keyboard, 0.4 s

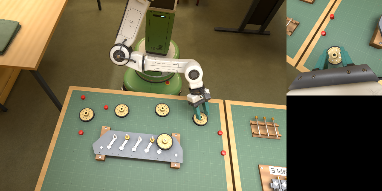R 295 890 425, 31 78 -54, -86 0 -50, 39. Base. Camera 949, 1 86 51, 100 -1 0

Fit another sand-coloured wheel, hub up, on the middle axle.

> d4 f17 s1
